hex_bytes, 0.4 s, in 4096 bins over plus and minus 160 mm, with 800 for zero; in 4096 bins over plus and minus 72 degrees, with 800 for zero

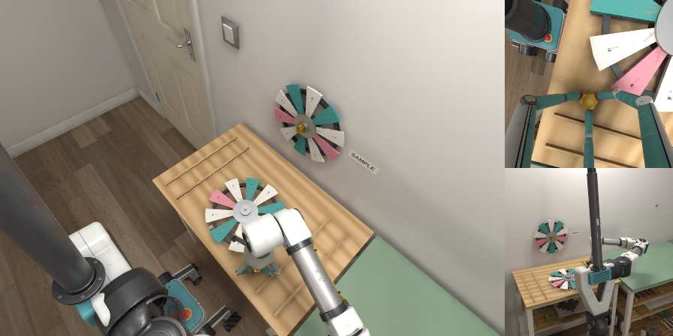R 21 850 194, -1 100 0, 86 0 52, 38, tips 0 -26 199, 22 12 199, -21 12 199. Camera 867, 0 83 56, 100 -1 0

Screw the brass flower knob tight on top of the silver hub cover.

7FA7FD80D800800800C578007E380D8268228167C0815816
